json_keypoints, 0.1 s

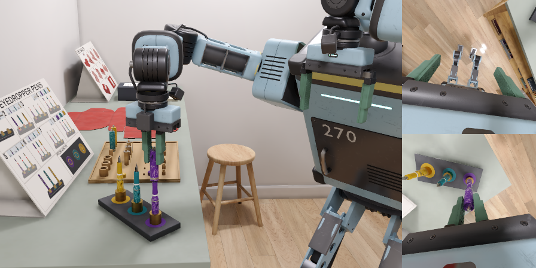R 556 -270 182, -1 0 -100, -39 92 0, 19. L 363 42 326, 0 0 -100, 0 -100 0, 110. Base. Camera 1083 393 526, -68 -66 -32, -71 71 2
{"right": {"points": [556.4, -270.2, 302.5, 563.4, -287.8, 182.4, 548.2, -252.1, 182.5]}, "left": {"points": [363.4, 41.7, 445.8, 363.4, -23.3, 325.8, 363.3, 106.7, 325.8]}, "base": [0.0, 0.0, 0.000]}

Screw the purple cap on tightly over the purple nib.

{"right": {"points": [557.0, -269.8, 278.5, 563.4, -285.3, 158.4, 549.7, -253.4, 158.6]}, "left": {"points": [363.4, 41.5, 446.0, 363.4, -23.5, 326.0, 363.4, 106.5, 326.0]}}
